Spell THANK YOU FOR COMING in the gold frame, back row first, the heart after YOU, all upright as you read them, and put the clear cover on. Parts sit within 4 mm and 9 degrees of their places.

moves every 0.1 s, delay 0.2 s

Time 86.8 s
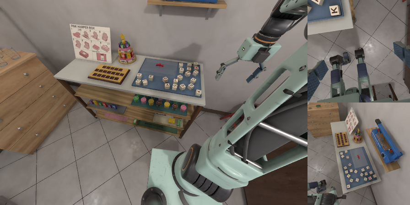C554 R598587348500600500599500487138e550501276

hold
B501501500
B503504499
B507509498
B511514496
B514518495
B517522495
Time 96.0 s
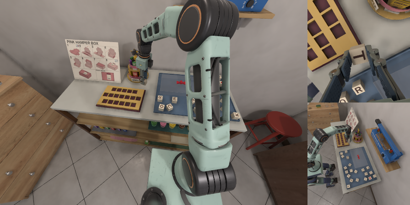C554 R475622389490599503536500593033e524522315

R441500502500493501500
R441501502501493501500
R440501502501493501500
R443505503500493500500
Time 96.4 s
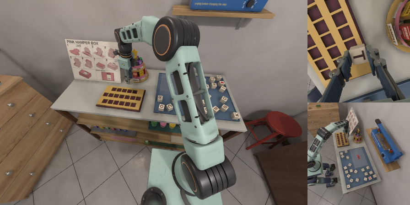C554 R450622389490599502526500597033e510533320

R447510503500493501500
R457518502501495501500
R471523502501497501500
R485519502
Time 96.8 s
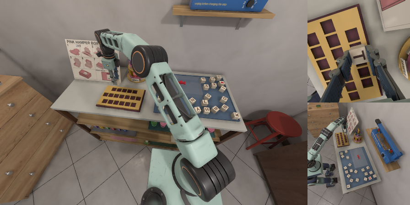C554 R427627390490600501516501599033e494551324

R495512501
R499504500
hold
hold
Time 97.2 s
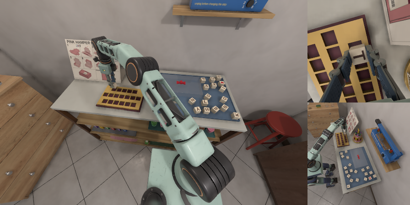C554 R423633390489599501515500599033e490556325

hold
R499501499
R497502497
R496502496
R496501496500501499500
R498503498
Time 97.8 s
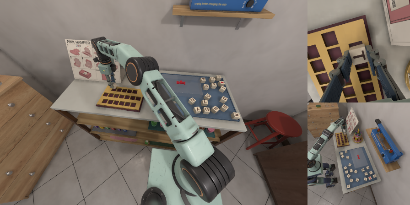C554 R422633389489599501515500599033e490556324

R499505499500500500500
R500505500
R500504500
R500505500
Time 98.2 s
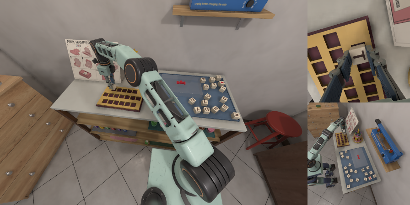C554 R422635388490599501516500599033e489556324

R500505500
R500505500
R500505500
R500505500
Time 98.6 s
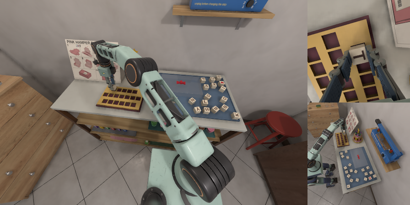C554 R422637388490599501516500599033e489557325

R500505501
R500505500
R500505500
R501503500
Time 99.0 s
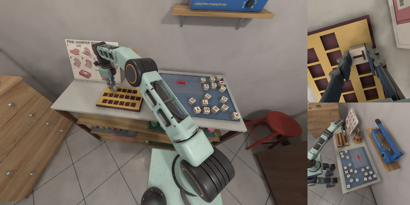C554 R421639389490599501516500599033e489558325

hold
R500500500
hold
R500500500500500500510
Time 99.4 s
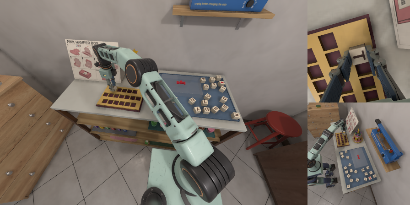C554 R422640389490599501516500599033e489558325

R500500500
hold
hold
R500499500
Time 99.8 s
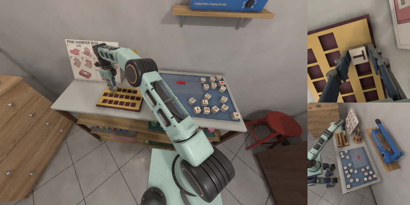C554 R422640389490599501516500599043e489558325

R500495500
R501488500
R506476500500501500500
R513467501500503500500
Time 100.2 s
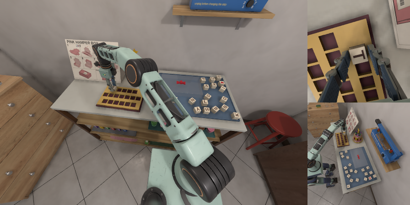C554 R422638389490599501516500599043e490557325

R529471501500507500500
R544483502500510499500
R554492503499512499500
R558498503499513499500
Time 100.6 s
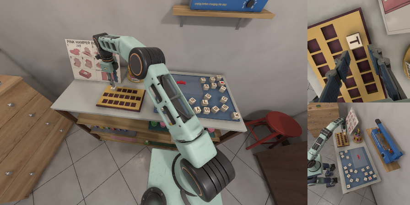C554 R434627389490599503525500597043e499543323

R561500503499514499500
R562499503499514499500
R561500503499514499500
R561500503499514498500
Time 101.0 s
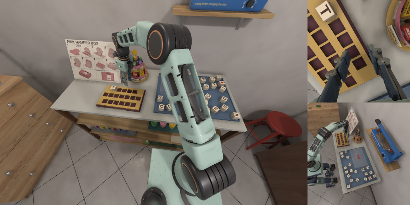C554 R460626391492600504545500589043e513530319

R561500503499514498500
R561500503499514499500
R560500503499513499500
R561500503499514499500
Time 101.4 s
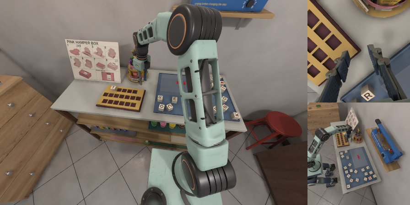C554 R486626392494600505563500578043e525523315

R560500503499514499500
R561500503499514499500
R561500504499514499500
R560500504499514499500
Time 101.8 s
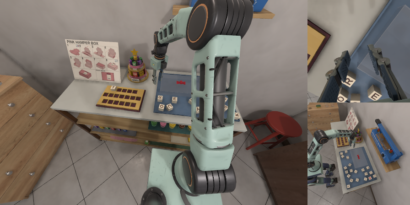C554 R513626394496600504578501563043e534519313

R561500503499514498500
R560500503499513499500
R561500503499514499500
R561500503499514499500
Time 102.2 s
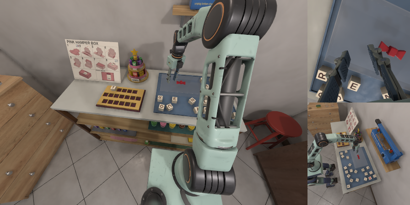C554 R539626395498600504589500545043e543519313

R561500503499514499500
R561500503499514499500
R560501503499514500500
R561500504500514499500
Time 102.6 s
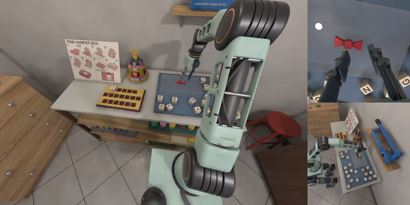C554 R566626397499600502597500526043e552523315

R561500503500514499500
R560500503499514499500
R560501503499514500500
R559504503499513500500
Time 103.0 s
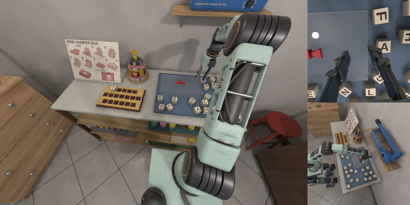C554 R592626398500600501600500504043e562530319

R554510503500512499500
R545517503500510499500
R528517502500506500500
R514512501500503500500
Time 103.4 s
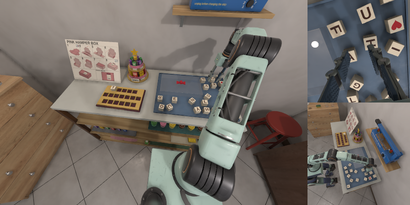C554 R613629399500600500599500488043e571540323

R505505500
hold
R500500500
hold
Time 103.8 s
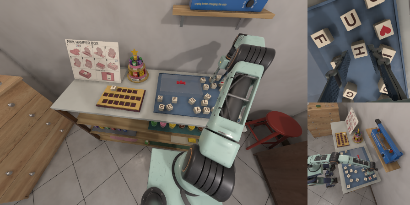C554 R619633400499600500599501484043e576547325

R499501500
R500505499
R500509499
R500512499
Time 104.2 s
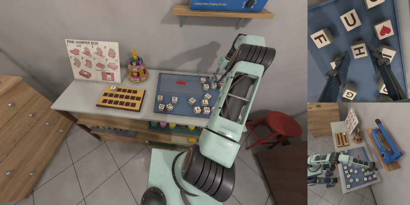C554 R619634400500600500599500484043e576547325

R500514500
R500513500
R500510500
R500505500
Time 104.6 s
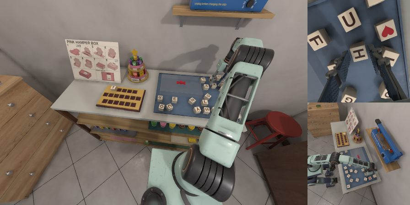C554 R619640399500600500599500484043e577549326

R500502500500500500485
R500501500
hold
hold
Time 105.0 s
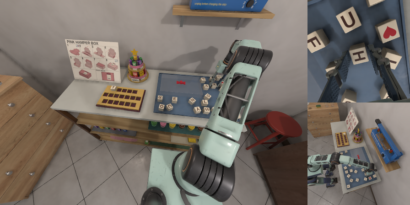C554 R619641399500600500599500484034e577549326

R500499500
R500495500500500500494
R500488500
R499476500
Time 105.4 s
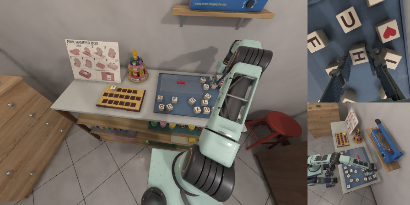C554 R619641399500600500599500484033e577549326

R496467500500499500500
R485464499500497500500
R472468498500494500500
R458479497499490500500
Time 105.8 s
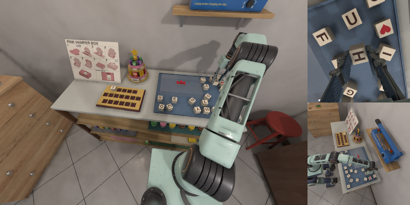C554 R616628399500600500599500486033e574543323

R447491497499487500500
R442498497499486500500
R441499496500486500500
R440500496500485500500
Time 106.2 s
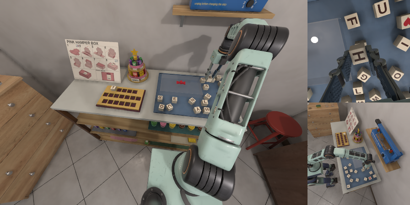C554 R595622398500600500600500503033e563530319

R441500496500485501500
R441500496499486501500
R441500496499486500500
R440500497500486500500
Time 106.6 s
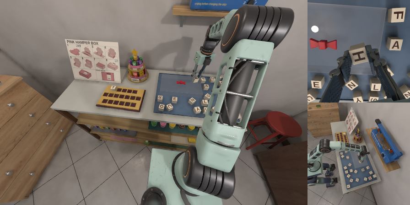C554 R569622396500600500597500525033e553522315

R440500497500486501500
R440500496500485501500
R441500497500485500500
R441500497500486500500
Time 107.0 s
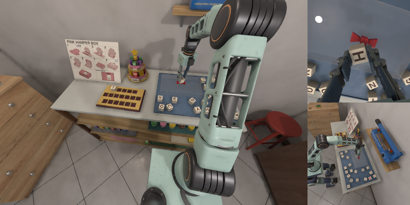C554 R543622394500600500589500546033e543519313

R441500497500486501500
R440499496500486501500
R441500496500486500500
R441500497500486500500
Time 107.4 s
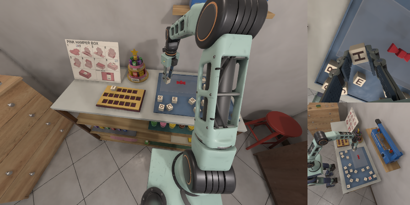C554 R517622393500600500577500564033e535519313

R441500497500486501500
R441500496500486501500
R440500496500485501500
R440500497500485500500
